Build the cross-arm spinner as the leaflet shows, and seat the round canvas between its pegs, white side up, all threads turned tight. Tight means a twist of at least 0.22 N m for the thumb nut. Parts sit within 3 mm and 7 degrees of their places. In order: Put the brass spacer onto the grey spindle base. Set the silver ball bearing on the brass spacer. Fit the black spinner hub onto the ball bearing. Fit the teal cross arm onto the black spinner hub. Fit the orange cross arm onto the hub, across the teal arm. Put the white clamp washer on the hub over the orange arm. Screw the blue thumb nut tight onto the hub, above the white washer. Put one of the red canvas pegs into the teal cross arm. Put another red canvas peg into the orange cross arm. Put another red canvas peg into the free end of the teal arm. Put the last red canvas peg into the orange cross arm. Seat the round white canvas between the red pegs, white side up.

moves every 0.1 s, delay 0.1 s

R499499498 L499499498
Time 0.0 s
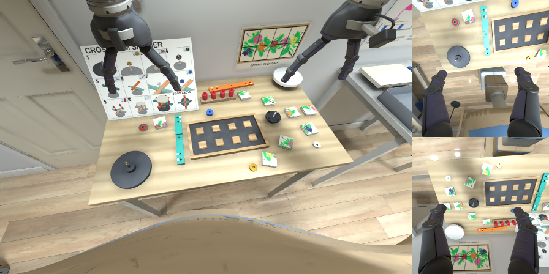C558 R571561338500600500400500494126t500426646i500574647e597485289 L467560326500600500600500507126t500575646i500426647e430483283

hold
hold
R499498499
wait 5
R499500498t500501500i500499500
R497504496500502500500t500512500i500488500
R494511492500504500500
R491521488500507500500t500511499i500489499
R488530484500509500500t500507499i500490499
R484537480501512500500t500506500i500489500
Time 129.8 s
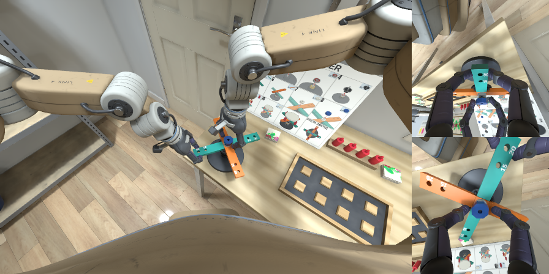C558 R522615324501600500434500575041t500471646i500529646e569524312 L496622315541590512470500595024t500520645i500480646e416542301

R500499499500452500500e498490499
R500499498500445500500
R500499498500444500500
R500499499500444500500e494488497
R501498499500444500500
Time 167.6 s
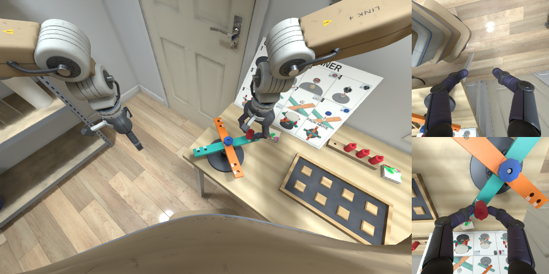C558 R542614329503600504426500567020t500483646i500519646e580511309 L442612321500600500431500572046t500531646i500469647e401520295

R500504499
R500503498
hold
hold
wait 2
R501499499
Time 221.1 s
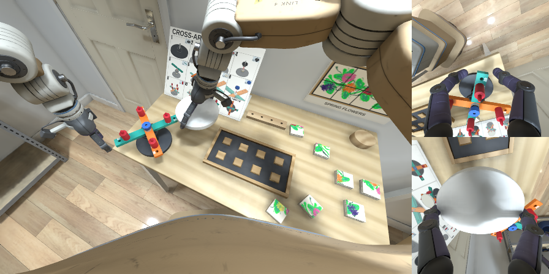C558 R496602345480597515441500420126t500420642i500580643e557519310 L418612319500600500431500572048t500532646i500468647e384520283

hold
R501498498
B500500501
B501501509
B503504524
B505507542
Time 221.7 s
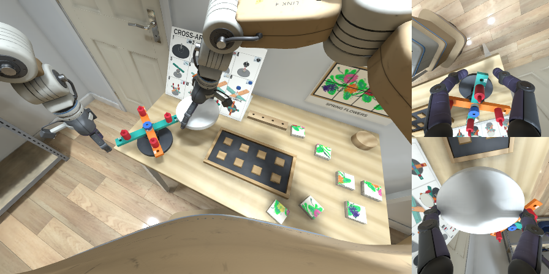C558 R496602345480597515441500419126t500420642i500580643e558519309 L417612319500600500431500572048t500532646i500468647e385521285

B507510556
B509512566
B509513571
Rt500515506i500480507 B509512571
B507510561
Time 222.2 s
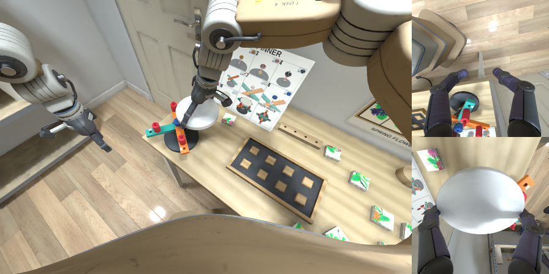C558 R496602344480597515441500419126t500420642i500580643e557519309 L418612319500600500431500572048t500532646i500468647e385521283

B506509551
B504506534
B503503517
hold
hold
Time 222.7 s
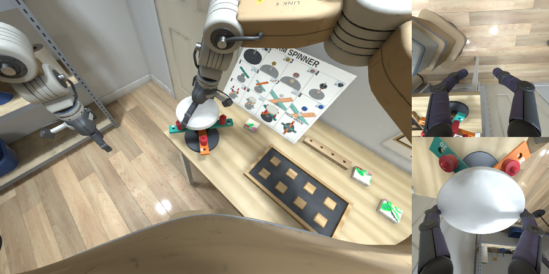C558 R497602345480597515441500420126t500421643i500581642e558519310 L418612319500600500431500572048t500532646i500468647e385520284

hold
hold
hold
hold
hold
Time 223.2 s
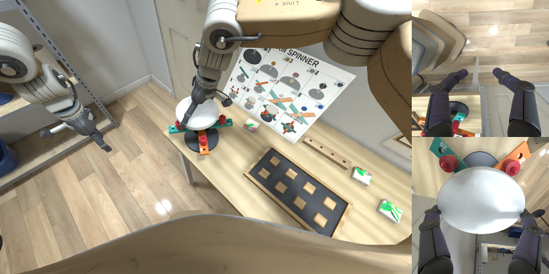C558 R496602345480597515441500419126t500421643i500581642e557519310 L418612319500600500431500572048t500532646i500468647e384520283

R504501498
R506503497500500501500
R508504497t500513504i500478507
R508504498501500501500
hold
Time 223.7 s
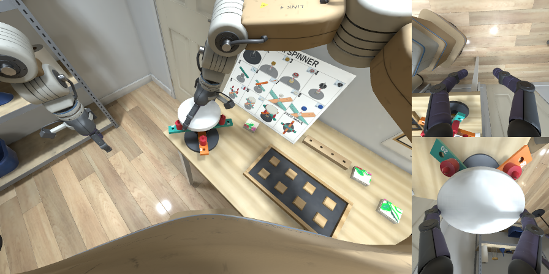C558 R498604344479597515441500419126t500420643i500580643e560520311 L418612319500600500431500572048t500532646i500468647e384520283

hold
R501498498
hold
hold
R501501499
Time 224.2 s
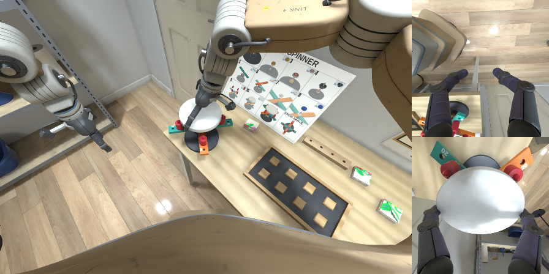C558 R499604344479596516441500419126t500420642i500580643e561520311 L418612319500600500431500572048t500532646i500468647e384520283

R501503498
R501506498
R501508498
R501509499
R501509499
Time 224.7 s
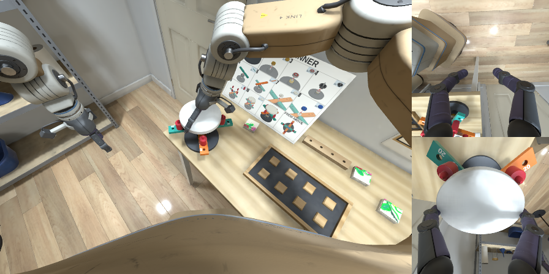C558 R498608344479596516441500419126t500420642i500580643e560523311 L418612319500600500431500572048t500532646i500468647e384520283

R501507499
R501504498
R501501498500500500500
hold
hold
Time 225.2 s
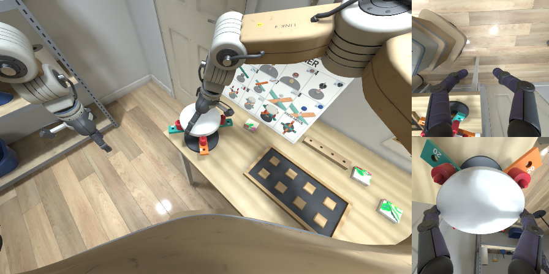C558 R498611344479597515441500419126t500420642i500580643e560525311 L418612319500600500431500572048t500532646i500468647e384520283

hold
hold
hold
R501498499t500515506i500480507
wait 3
R501499499t500507503i500490504
Rt500499500i500499500
Rt500498499i500502499
Rt500496497i500504497
Rt500492493i500508494
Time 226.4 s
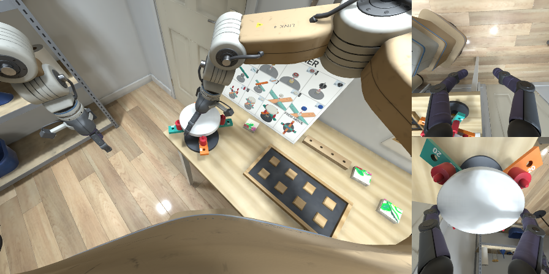C558 R498611344479597515441500419126t500417641i500583641e560525311 L418612319500600500431500572048t500532646i500468647e384521283

Rt500492494i500508494
Ri500504497
Rt500498500i500501500
R501494499
R501487499t500501501
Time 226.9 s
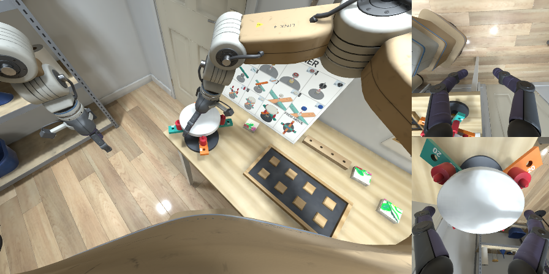C558 R498610344479597515441500419126t500410637i500589637e560525311 L418612319500600500431500572048t500532646i500468647e384521283

R503476497
R506466495
R513461490
R522462484
R527467480
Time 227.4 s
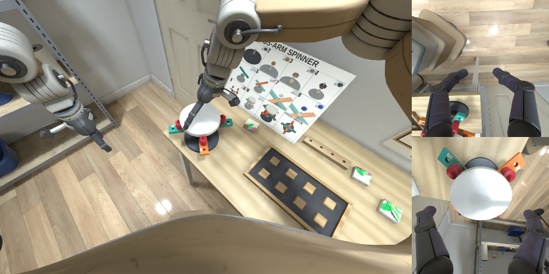C558 R503595341479596516441500419126t500411637i500589637e567515310 L418612319500600500431500572048t500532646i500468647e384521283

R526473480
R522478483
R516484488e514487495
R510490492e508492497
Re503497499
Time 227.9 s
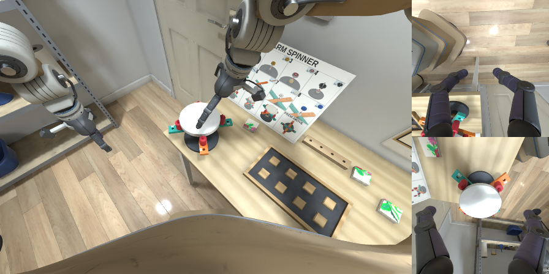C558 R512585334479596516441500419126t500411637i500589637e577508308 L417612319500600500431500572048t500532646i500468647e384521284

hold
hold
hold
hold
hold
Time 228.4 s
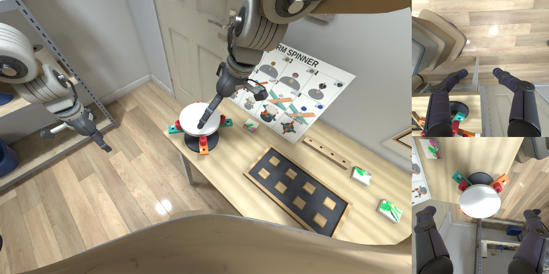C558 R512585334479597515441500419126t500411637i500589637e578508308 L418612319500600500431500572048t500532646i500468647e384521284

hold
hold
hold
hold
hold
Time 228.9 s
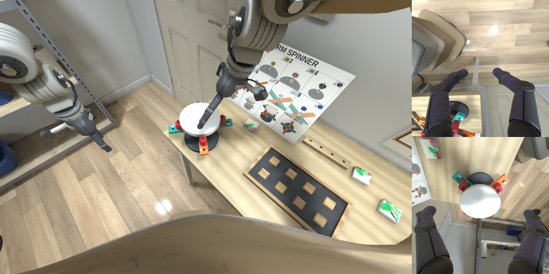C558 R512585334479597515441500419126t500411637i500589637e578508308 L418612319500600500431500572048t500532646i500468647e384521284

done
